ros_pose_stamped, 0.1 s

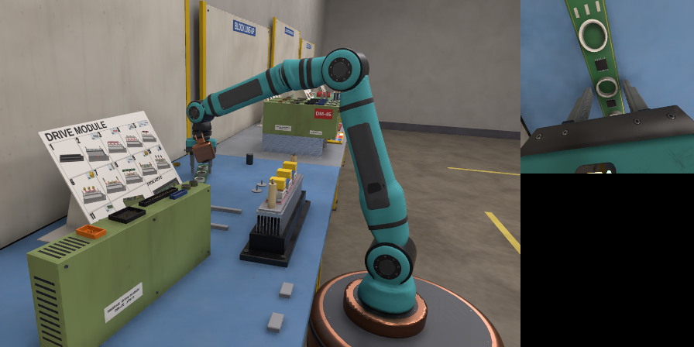R 757 -213 22, 0 0 -100, -97 -24 0, 54. Camera 297 1130 433, 16 -95 -28, -98 -18 4
pose: {position: {x: 0.7569, y: -0.2134, z: 0.0217}, orientation: {x: 0.789, y: -0.615, z: 0.000, w: 0.000}}
gripper: {position: 0.0537}

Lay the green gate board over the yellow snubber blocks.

pose: {position: {x: 0.7569, y: -0.2135, z: 0.0173}, orientation: {x: 0.789, y: -0.615, z: 0.000, w: 0.000}}
